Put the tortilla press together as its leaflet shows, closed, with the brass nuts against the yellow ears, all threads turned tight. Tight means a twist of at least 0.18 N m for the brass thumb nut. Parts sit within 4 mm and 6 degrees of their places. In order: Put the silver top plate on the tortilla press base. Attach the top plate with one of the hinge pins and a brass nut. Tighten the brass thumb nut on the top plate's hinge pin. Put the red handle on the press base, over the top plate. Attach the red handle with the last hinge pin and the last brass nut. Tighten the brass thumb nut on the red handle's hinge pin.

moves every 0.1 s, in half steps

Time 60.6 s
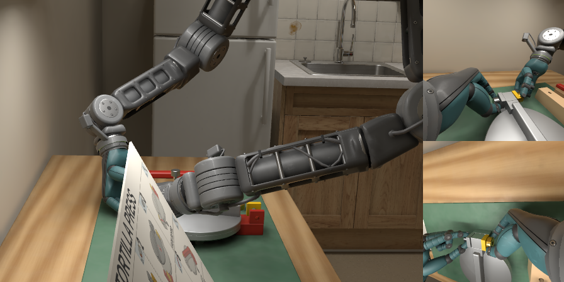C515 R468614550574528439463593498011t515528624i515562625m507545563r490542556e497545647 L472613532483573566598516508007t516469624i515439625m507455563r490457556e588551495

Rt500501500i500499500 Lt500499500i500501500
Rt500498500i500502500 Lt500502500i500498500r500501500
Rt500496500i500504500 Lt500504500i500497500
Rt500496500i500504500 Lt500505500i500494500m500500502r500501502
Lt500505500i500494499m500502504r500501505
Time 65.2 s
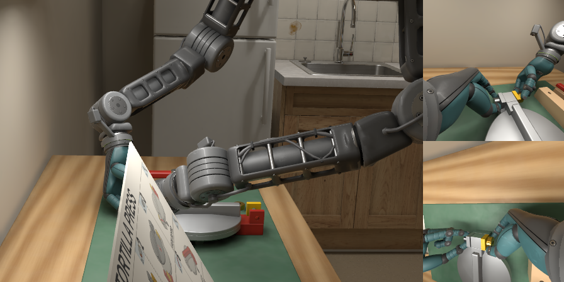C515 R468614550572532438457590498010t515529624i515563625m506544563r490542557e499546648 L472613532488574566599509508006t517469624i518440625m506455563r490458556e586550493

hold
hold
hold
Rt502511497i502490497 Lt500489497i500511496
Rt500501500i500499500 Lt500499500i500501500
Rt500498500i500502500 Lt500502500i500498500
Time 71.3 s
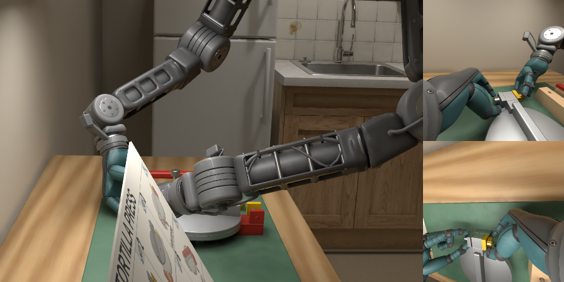C515 R468614550574528438462593498018t515523624i515568625m507544565r490542557e498546647 L472613532484573566599514508014t516473624i515434625m507456565r490458558e587550493

R500500500499500516500i500502500m499499507r500499508 L498498501502500483500m500501504r500501506
R501498502497500535500m499500506r500499506 L496498501505500464500r500501505
R504494502496500556500m500500502 L490500497504500444500m499500502
R507492502494500571500t500501500m500501502 L489502499505500428500m499499503r500500502
R510492500493500576500m500501502r500500501 L488504497505500422500
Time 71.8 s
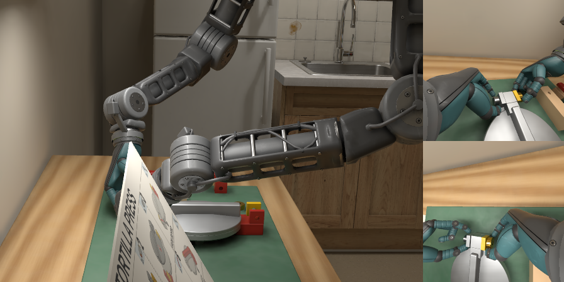C515 R468614550558552438431572496019t515523624i515570625m506543572r490540565e504546657 L472613532512572569597476507015t515474624i515432625m506456570r490460565e576549490

R510492500492500577500 L488504497507500421500m500500502
R512492499492500577500e602518517 L492506499505500422500m500500502
R510496500492500575500e624522497 L492506499505500425500
R508500501494502571500e634518477 L496508498506500429500m500500502
R507502502495502562500 L494506499505500438500
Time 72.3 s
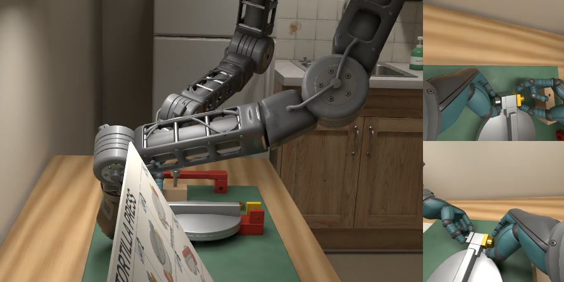C515 R469613550514574434401511492018t515524624i515570625m506543574r490540566e531550660 L471614531554543572559419505015t515474624i515432625m506456573r490459566e545543493

R507504502496502546500 L497504500503502455500
R505506504498500524500 L500502500502502476500
R503504500
R498502501501502502500t500499500
hold
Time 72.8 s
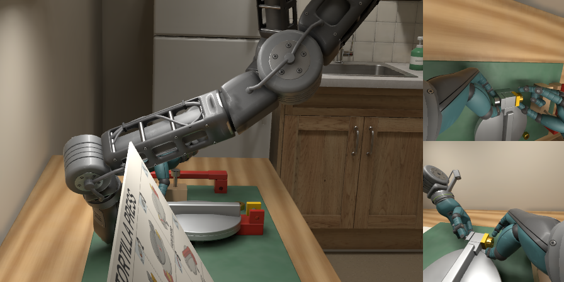C515 R470613550497574433401490492018t515524624i515570625m506544574r490540566e546550654 L471614531562530572540408503015t515474624i515432625m506456574r490459566e532536498

hold
hold
Rt500502500 Li500502500
Rt500504500i500497500 Lt500497500i500505500
Rt500504500
Rt500504500i500496500 Li501505500
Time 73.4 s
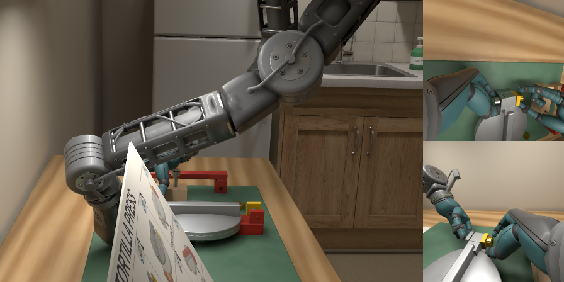C515 R470613550497574433401490493015t515527624i515569625m506544574r490540566e546550654 L471614531562530572540409503011t515472624i515436625m506456574r490459566e532537498

Rt500499500i500496500 Lt500497500i501505500
Li501505500
Ri500496500 Lt500500501i499500500
Ri500496500 Lt500496499i500506498
Ri500498500 Lt501488496i502513495m500500497r500500497
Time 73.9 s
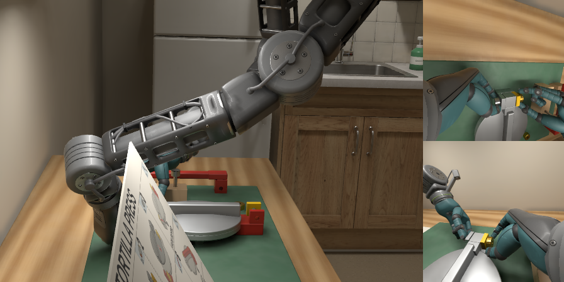C515 R470613550497574433401490493014t515525624i515564625m506544574r490540566e546550654 L471614531562530572540409503009t515471624i515438626m506456574r490459566e532537498

Rt501507499i501495499m500500499r500500499 Lt502481493i504519492
Rt501515496i501489496m500500497r500500497 Li503518493m500500497r500500497
Rt502521494i503482493 Lt501482494m500500497r500500497
Rm500500497r500500497 Lt501483495m500500497
R497498500502500486500i503482494m500500497r500500497 L500498500498500514500t500489497i502512496m500500497r500500497
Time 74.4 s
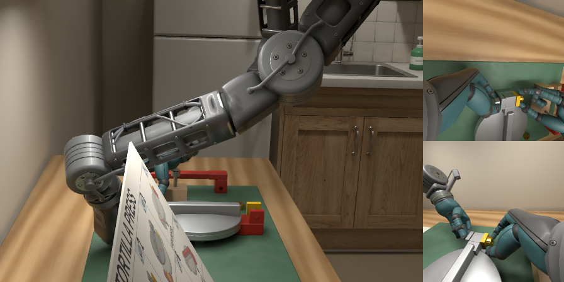C515 R470613550497574433401490493010t515528624i516563625m506544571r490540563e546550654 L471614531562530572540409503006t516469624i516440625m506456569r490459561e532537498

R493498498501500466500t501519494m500500497 L502496499496500534500t500493498i501508498m500500497r500500497
R492500499503500449500t502520494m500500497r500500497e370492548 L504494499495500552500m500500497
R493502498505500438500 L506494501495500562500m500500497r500499498
R492502499507498431500m500500497r500501497 L508494501496500569500t501489497i502511496m500500497r500499498
R490504500508498425500 L508494501495498572500t501487497i502513496m500500497
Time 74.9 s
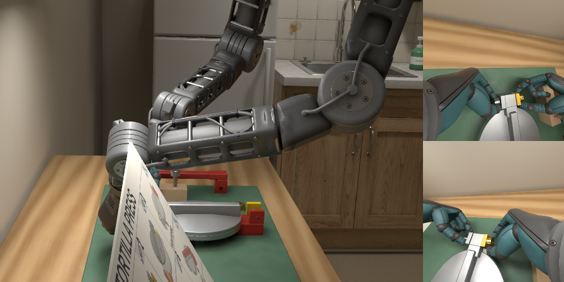C515 R469614550530570435406535494010t514528624i516562625m506544567r490540559e517548662 L471614531542558570577437506007t516470624i516440625m506456565r490459557e558547490

R490506500507500424500m500500497r500501498e422490472 L511494501495498575500t501485496i503514495m500499498r500499499
R490506500505500422500e455502449 L511496501493500576500t501483495i503516494
R492506499505498422500t504520494m500501498r500501499e458504436 L511498501495500578500t501482494i503518493r499499499
R492504499504498431500 L510500503496500569500
R493504498504500446500 L508502501496500554500
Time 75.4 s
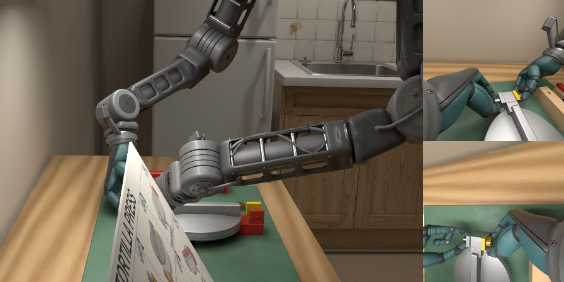C515 R468614550569538438450586497011t514528624i515562625m507545564r490542556e502547650 L472613532495574567600500508006t516469624i516440625m506455563r489457556e584550490

R496502498503500468500m500500499r500501499 L503502500497498532500t500483494
Lt500485496i503517494
Lt499491498i502511497
Rt502514496i502488496 Lt499490497i502512496
Rt502509498i501493498 Lt499490497i501510496
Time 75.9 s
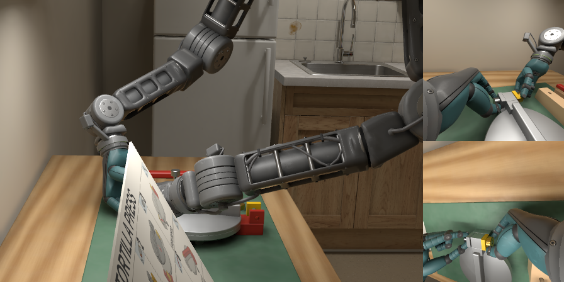C515 R468614550574528439463593498011t515528624i515563625m507545563r490543556e499547646 L472613532484573566599514509007t516469624i516440626m507455563r489457555e587550492

Rt501503499i501497499 Lt500496499i501504499
Rt500499500i500501500 Lt500501500i500499500
Rt500497500i500502500 Lt500503500i500497500
Rt500496500i500504500 Lt500505500i499495500
hold
